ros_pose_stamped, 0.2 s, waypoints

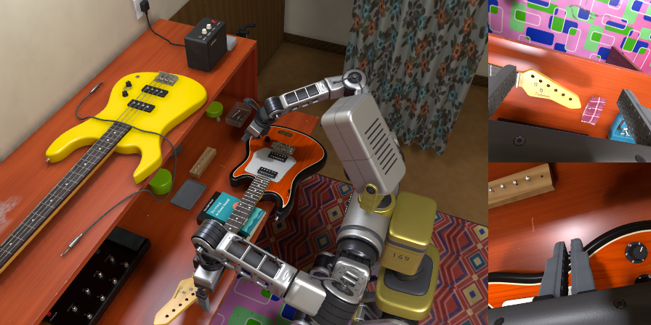R 567 -286 113, 52 3 -85, -4 -100 -6, 5. L 340 416 321, 0 0 -100, 0 100 0, 110. Base. Camera 27 902 1368, 29 -62 -73, -92 -39 -3
right_pose: {position: {x: 0.5670, y: -0.2856, z: 0.1128}, orientation: {x: -0.962, y: 0.028, z: -0.270, w: 0.025}}
right_gripper: {position: 0.0054}
left_pose: {position: {x: 0.3403, y: 0.4163, z: 0.3209}, orientation: {x: 0.000, y: -1.000, z: 0.001, w: 0.000}}
left_gripper: {position: 0.1100}
base: {forward: 0.0000, left: 0.0000, turn_left: 0.000}

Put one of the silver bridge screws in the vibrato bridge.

right_pose: {position: {x: 0.5203, y: -0.3011, z: 0.1153}, orientation: {x: -0.966, y: 0.029, z: -0.257, w: 0.026}}
right_gripper: {position: 0.0002}
left_pose: {position: {x: 0.3403, y: 0.4163, z: 0.3210}, orientation: {x: 0.000, y: -1.000, z: 0.000, w: 0.000}}
